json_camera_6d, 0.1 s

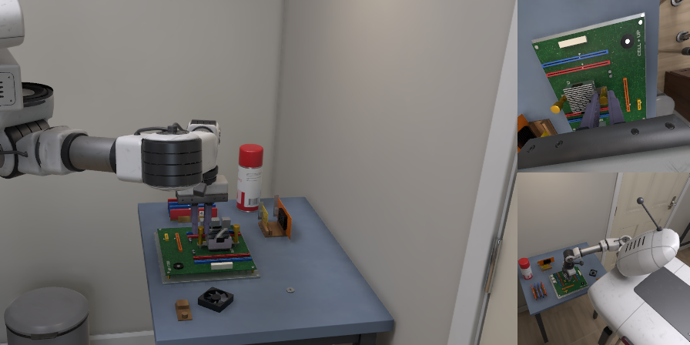R -133 127 1461, -6 93 37, -97 4 -26, 15. Base. Camera 725, 6 -93 -36
{"arm": {"position": [-0.133, 0.127, 1.461], "rotation": [0.252, 0.371, -0.894, -0.966, 0.040, -0.256], "gripper": 0.015}, "base": [0.000, 0.000, 0.000]}

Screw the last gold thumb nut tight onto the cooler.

{"arm": {"position": [-0.132, 0.127, 1.461], "rotation": [0.223, 0.371, -0.902, -0.973, 0.029, -0.229], "gripper": 0.025}, "base": [0.000, 0.000, 0.000]}
